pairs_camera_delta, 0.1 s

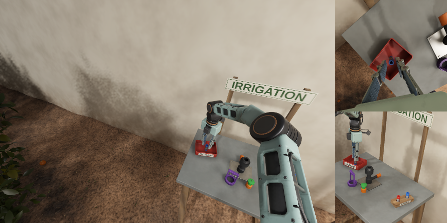R 246 201 910, 1 80 61, 71 42 -57, 32. Base. Camera 1555, 0 -79 -61

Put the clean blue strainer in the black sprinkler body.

position x=+5 y=-25 z=-22 rotation rx=+0.0 ry=+0.2 rz=+0.2 | base forward=+0 left=+0 turn_left=+0.0
